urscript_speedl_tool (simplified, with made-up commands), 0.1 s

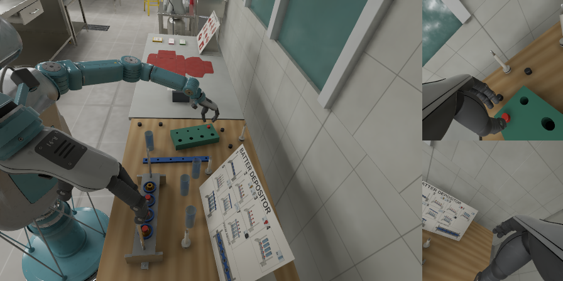R -127 314 179, 0 100 0, 99 0 -16, 96, tips 15 -12 123, 21 106 124, 4 106 125. L 71 755 954, 0 100 -1, -96 -1 -28, 30, tips 15 -25 125, 24 -69 125, 6 -70 125. Base. Camera 856, 8 69 72, 99 -11 0

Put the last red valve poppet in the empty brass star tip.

right: speedl(in_tool([0.000, 0.000, 0.000, 0.00, 0.00, 0.00]), a=5)
right: rq_move(0)
right: set_thumb([0.000, 0.000, 0.000])
right: set_index([0.000, 0.000, 0.000])
right: set_middle([0.000, 0.000, 0.000])
left: speedl(in_tool([-0.009, -0.007, 0.002, 0.00, 0.00, 0.00]), a=5)
left: rq_move(177)
left: set_thumb([0.000, 0.000, 0.000])
left: set_index([0.000, 0.000, 0.000])
left: set_middle([0.000, 0.000, 0.000])
set_base([0.000, 0.000, 0.00])
